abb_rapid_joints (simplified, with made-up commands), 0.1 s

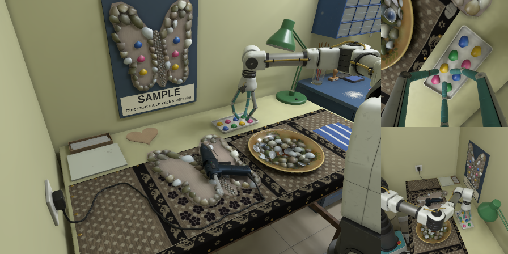R joints 86 57 -88 94 84 -84 46, 629 -380 38, 1 0 -100, 99 -16 1, 34, tips 0 -23 200, 20 12 200, -20 12 200. Torso joints 272. Base. Camera 0 552 645, 62 -58 -52, -68 -73 0
MoveAbsJ [86.5,57.5,-88.0,94.2,84.0,-83.9,46.0], v10, fine, tool0;
g_MoveTo 34.0;
Set_thumb [0.0,-23.4,199.6];
Set_index [20.1,11.9,199.8];
Set_middle [-20.1,12.0,199.9];
Set_torso [271.9];
Set_base [0.0,0.0,0.0];

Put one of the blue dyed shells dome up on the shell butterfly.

MoveAbsJ [86.3,57.3,-88.3,94.1,83.6,-84.0,45.5], v20, fine, tool0;
g_MoveTo 34.2;
Set_thumb [0.0,-23.5,199.6];
Set_index [20.2,12.1,199.8];
Set_middle [-20.2,12.1,199.8];
Set_base [0.0,0.1,0.0];
